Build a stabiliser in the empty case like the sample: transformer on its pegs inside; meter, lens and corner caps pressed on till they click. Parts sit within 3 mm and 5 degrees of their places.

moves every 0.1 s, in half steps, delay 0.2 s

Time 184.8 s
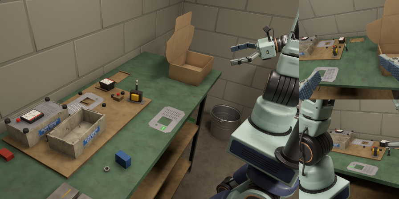C532 R602601512413541528527492596138e630506445

hold
B500501500
B500505500
B500510500
B499515500
B499519500
B499524500
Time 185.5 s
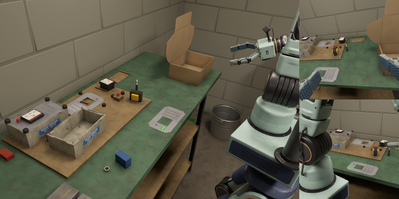C532 R600601511413541527527492596138e629506444

B499527500
B499530500
B499532500
B498534499
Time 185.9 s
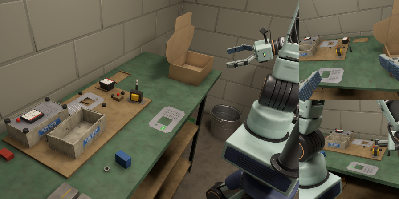C532 R594601503413541528527492596138e622506436

B498536499
B498537500
B499537500
B499536500
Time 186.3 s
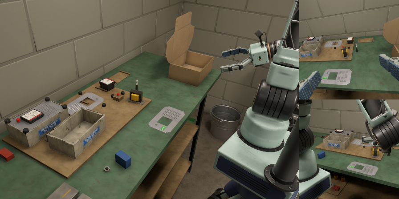C532 R584601492413541528527492596138e613506424

B499534500
B498533500
B498530500
B499527500
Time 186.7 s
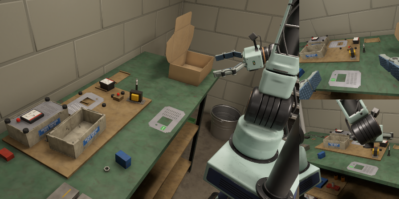C532 R574601480413541528527492596138e602505412

B499523500
B499518500
B500514500
B500510500
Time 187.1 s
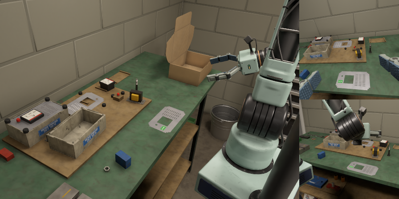C532 R566601470413541528527492596138e595505403

hold
hold
hold
hold
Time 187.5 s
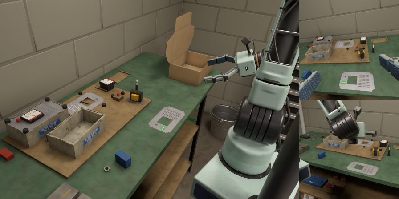C532 R563601466413541528527492596138e592505400

hold
hold
R497502503
R481510512499500498500
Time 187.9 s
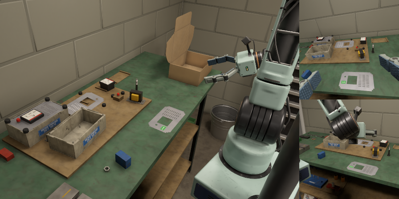C532 R563601467413541528527492596138e592506400

R459520525497500493500
R440530537494500488500
R429536547494500488460
R425540550494500488460
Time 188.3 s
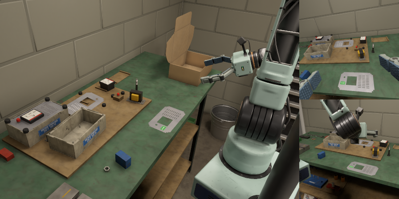C532 R559603470414543527526492596138e591506401

R425542548495500487460
R425542548495500487460
R425542548495502487460
R425542550495502487464
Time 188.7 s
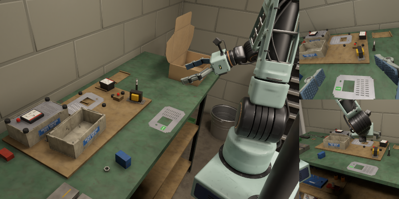C532 R543612480418552524525494597116e587508409

R423540550494504488500
R423540550494504488500
R426540546495506487500
R422538545495506487500
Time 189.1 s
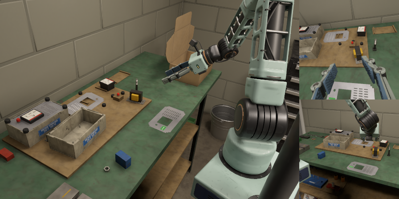C532 R526621491423560522525497597066e581512418

R422538545497506487500
R423538548495508487500
R426538546495508487500
R436532538496506489500
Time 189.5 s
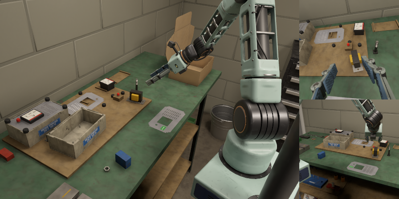C532 R509629502430568521528499596066e572518428

R454524528496504491500
R478510515
R493502504
hold
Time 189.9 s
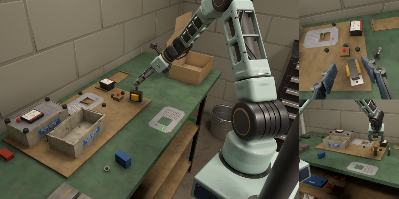C532 R495637510437575520531501595066e560526434

hold
hold
hold
hold
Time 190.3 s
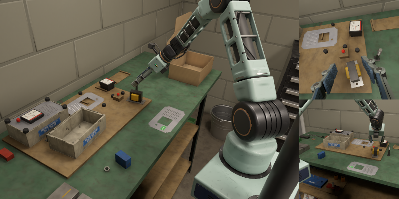C532 R494637511438575521532500595066e559526434

hold
R498524501500500500477
R493548503500498498500
R493556503
R498550501502500500500
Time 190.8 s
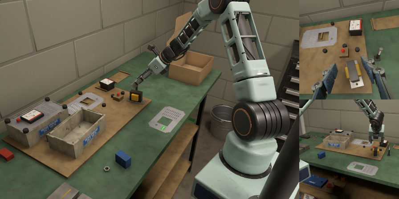C532 R493640511438576521532500595059e559527435

R500538500
R502528499
R500514498
hold
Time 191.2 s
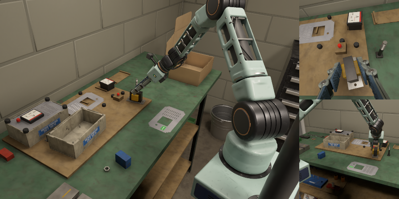C532 R493650511438575521531499595043e560533441

R500508500
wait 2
R500508500499500498490
R500508500499500498490
R500508500500500500490
R499508498500500500490
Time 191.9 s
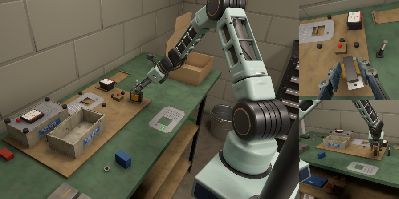C532 R493650511438575521531499595043e560534441

R499508496499500498490
R500508498499500498490
R502508500500500500474
hold
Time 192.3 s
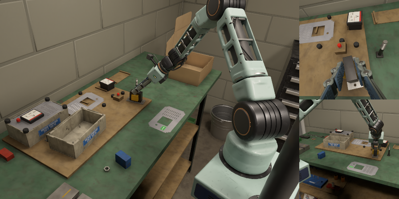C532 R493650511438575521531499595026e560534441

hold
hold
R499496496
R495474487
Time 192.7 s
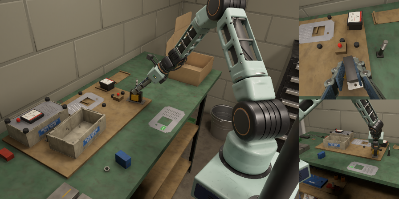C532 R493650511437575521531499595025e560534442

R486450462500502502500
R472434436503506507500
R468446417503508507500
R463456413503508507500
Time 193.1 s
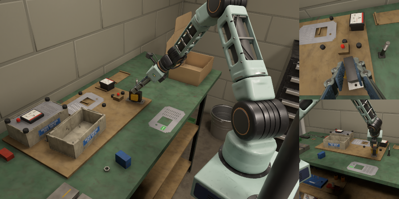C532 R491646508437575521532500595026e560529438

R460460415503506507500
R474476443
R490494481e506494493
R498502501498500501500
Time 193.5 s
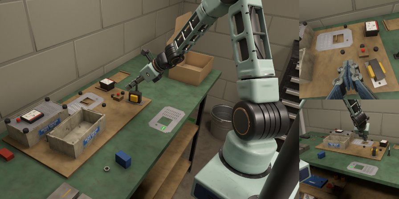C532 R483634489435571528538499593000e563518425

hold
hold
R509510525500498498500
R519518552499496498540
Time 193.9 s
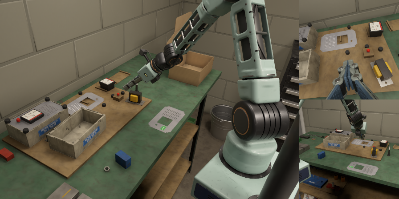C532 R482634486434570527538500592000e564517424

R527526576497496497540
R532530585497494493540
R528528574498494491540
R522522556498496491540
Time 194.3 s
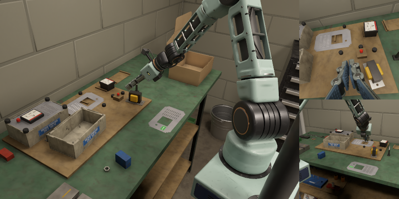C532 R485637497435572525536500593009e564522430

R512510529499498496530
R504502511
hold
hold
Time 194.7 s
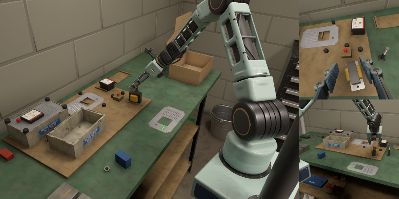C532 R490642509438576521532500595064e560528436

hold
R505514497502500500478
R507528497
R506534499
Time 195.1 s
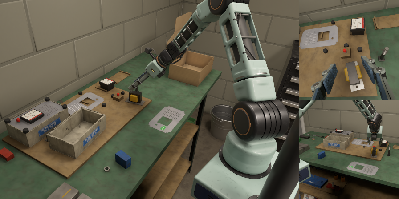C532 R490642509438576522533500595066e560528436

R502532500
R500526498
R500518500
R500510500
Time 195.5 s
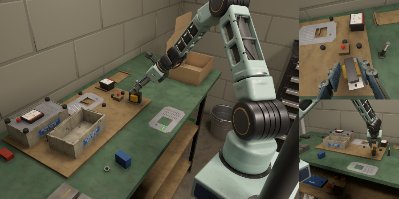C532 R491648509438575522533499595044e562531440

hold
hold
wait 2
R500504500500500498490
R500504500500500498490
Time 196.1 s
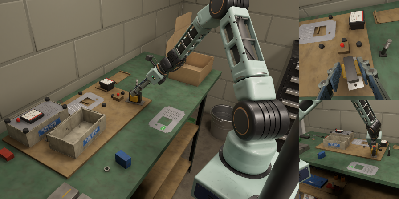C532 R491650509438575522533499595044e562533441

R500504500500500500490
R501504502500502500490
R501504502500502500466
hold
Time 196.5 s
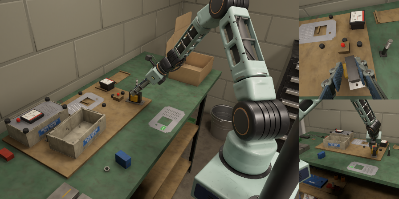C532 R491650508438575522533499595034e562533441

hold
hold
hold
hold
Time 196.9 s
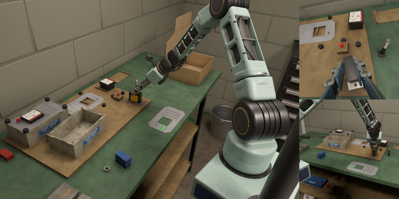C532 R492650509438575523533499594025e563533441

R496492493
R493470488
R484446472
R469434448503498505500
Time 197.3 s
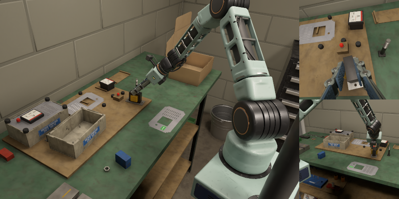C532 R492650509438575523534499594025e563532441

R461438427504500507500
R456448422502500509500
R453458419501500506500
R450466416501500506500
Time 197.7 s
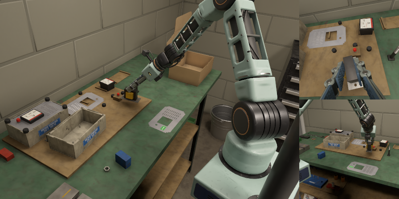C532 R485639498437573524534498594025e563523432

R449468418
R447468418501500504500
R443468419
R442472421500500502500
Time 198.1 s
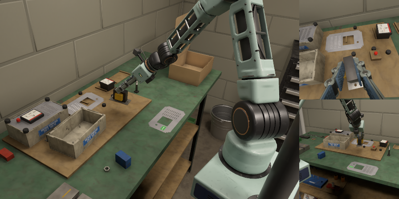C532 R474632481434571525534499594025e562516423

R441474427498502501500
R434476429498504500500
R429484432497506495500
R424496437496506493500
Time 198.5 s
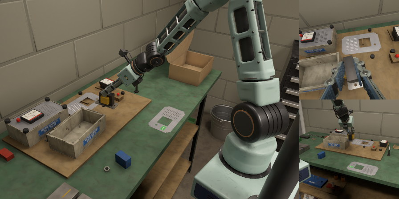C532 R461626464434570526535499594025e556512412

R436512448496506493500
R452520460499504498500
R473516473500502500500
hold
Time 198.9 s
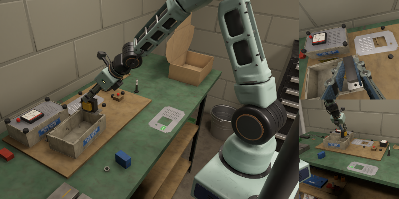C532 R445627450439575527540500592025e544512403

R502496500
hold
hold
hold
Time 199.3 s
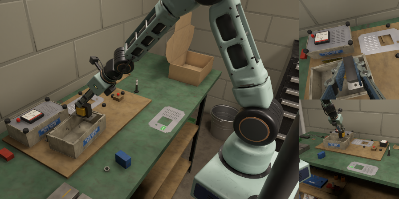C532 R441629447440575527541500591025e538514399

hold
R502494499500502500500
hold
hold
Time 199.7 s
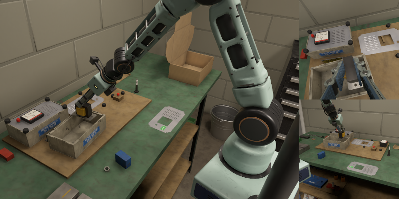C532 R441629447440575527541500591025e538514399

hold
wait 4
R508512500
R513532499501498502500
R511546498e463520493
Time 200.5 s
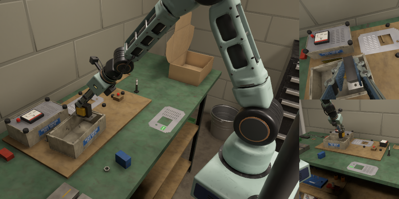C532 R441629447440575527541500591025e538514399

R502548499500500500500e459524499
R504546501e462524497
R502536499e466522494
R502526499e472518489
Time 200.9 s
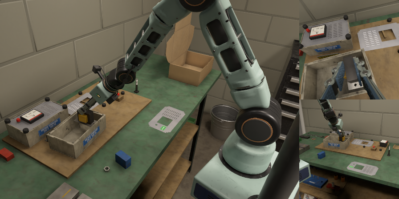C532 R443639447439575527541500591025e530518397

R502518499
R502516499
R502516499
R502508500
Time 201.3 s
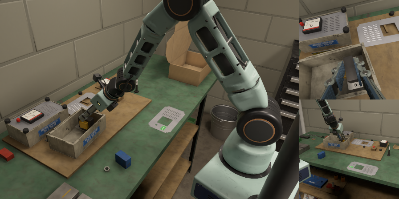C532 R443647447440575527540500591025e523522396

hold
hold
hold
hold
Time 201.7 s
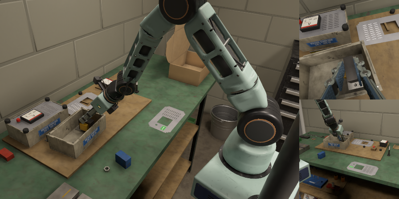C532 R443649447439575527540500591025e521523396

R502504500500500500510
R502504500500500500508
hold
hold
R500490500
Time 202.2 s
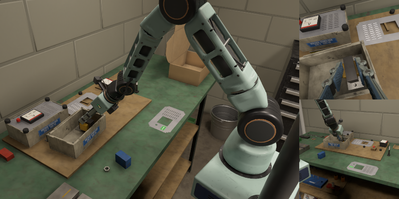C532 R443649447439575527540500591033e521524396

R500468500
R494448517500502500500
R487446548498508500500
R480458577499510498530
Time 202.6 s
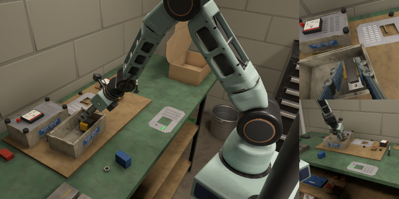C532 R443645447439575527541500591033e524522396

R478476594500510498500
R482492596500510500500
R483502599500508502500
R488510598501506502500
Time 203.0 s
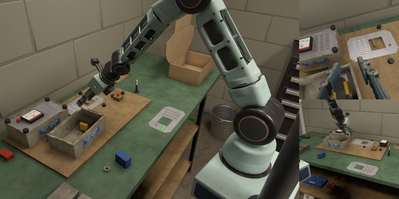C532 R439637465443576531547499588052e531521408

R492518595501504502500
R496524596
R503532595501500504500
R506538590503498505500
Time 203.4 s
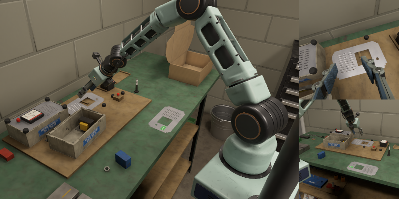C532 R436640486444575534551499586063e535531427

R507542586503496505500
R507540578503496505500
R504534561
R500522537501500502500
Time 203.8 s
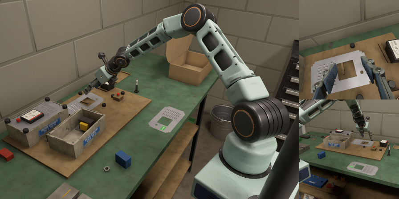C532 R438648506442574534550499587063e542547445

R500510516
hold
hold
hold
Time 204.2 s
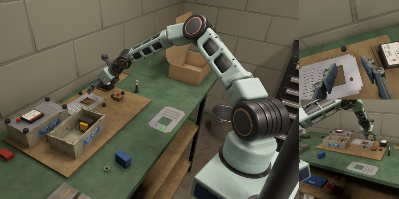C532 R439652513441573534550500587063e546557452

hold
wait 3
R498502500
hold
hold
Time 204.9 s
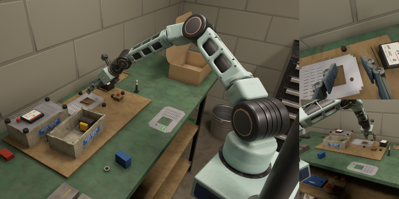C532 R438652513440572535550499587063e546557451

hold
R502516500
R502530499500502502500
R500536498
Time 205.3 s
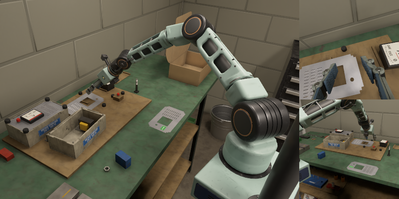C532 R438653513440572535550499587063e545557451

R500532498
R500524500
R500516502
R500510500
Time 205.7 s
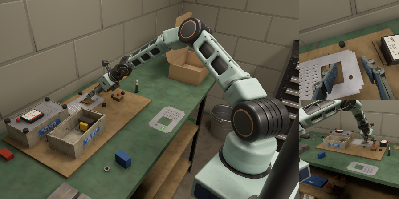C532 R439660513440572535550500586063e542559451

hold
hold
hold
hold
R500500500500500500460
